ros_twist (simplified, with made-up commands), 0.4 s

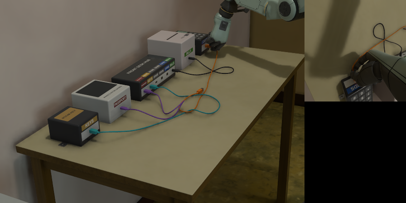R 643 -482 50, 54 -54 -64, -4 74 -67, 0, tips 29 60 143, 29 78 151, 7 49 77, -13 45 71. Base. Camera 341 1756 805, 24 -88 -42, -97 -24 -5

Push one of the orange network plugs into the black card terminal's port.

twist: {linear: {x: 0.000, y: 0.000, z: 0.000}, angular: {x: 0.00, y: 0.00, z: 0.00}}
gripper: {position: 0.000}
thumb: {thumb_x: -0.003, thumb_y: -0.010, thumb_z: 0.006}
index: {index_x: 0.001, index_y: 0.067, index_z: 0.009}
middle: {middle_x: 0.000, middle_y: 0.000, middle_z: 0.000}
ring: {ring_x: 0.000, ring_y: 0.000, ring_z: 0.000}
cmd_vel: {linear: {x: 0.000, y: 0.000}, angular: {z: 0.000}}
